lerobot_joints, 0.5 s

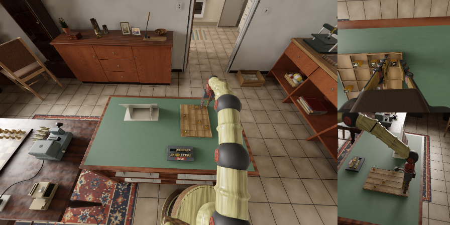R joints -4 70 2 47 0 61 -7, 851 64 46, 0 0 -100, 20 -98 0, 32. Torso joints 261. Base. Camera 54 210 943, 57 14 -81, 23 -97 0
{"j1.pos": -4.4, "j2.pos": 70.3, "j3.pos": 2.2, "j4.pos": 46.7, "j5.pos": 0.1, "j6.pos": 60.6, "j7.pos": -7.4, "grip.pos": 24, "t1.pos": 261.1, "forward.pos": 0.0, "left.pos": 0.0, "turn_left.pos": 0.0}

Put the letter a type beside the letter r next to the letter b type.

{"j1.pos": -4.4, "j2.pos": 70.3, "j3.pos": 2.2, "j4.pos": 46.7, "j5.pos": 0.1, "j6.pos": 60.7, "j7.pos": -7.4, "grip.pos": 10, "t1.pos": 261.1, "forward.pos": 0.0, "left.pos": 0.0, "turn_left.pos": 0.0}
